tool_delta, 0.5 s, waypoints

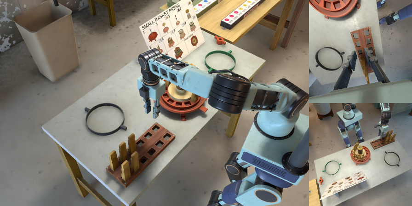R -17 967 787, 0 100 0, 75 0 -66, 30. Base. Camera 1176, 0 76 65, 100 1 0

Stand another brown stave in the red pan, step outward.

R388488530500499500500
